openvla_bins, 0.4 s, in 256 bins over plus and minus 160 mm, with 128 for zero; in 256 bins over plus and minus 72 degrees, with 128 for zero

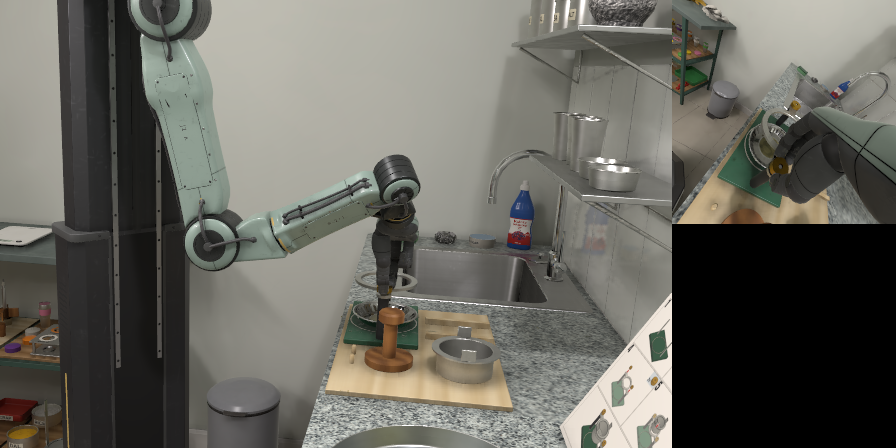R 97 117 1405, -5 97 24, 18 -22 96, 24, tips 20 33 148, 31 77 149, 8 76 149, -14 48 78. Base. Camera 1466, 5 -97 -22

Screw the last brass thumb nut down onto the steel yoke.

127 128 128 125 188 143 19 129 131 127 128 126 127 127 127 127 128 128 126 128 128 128
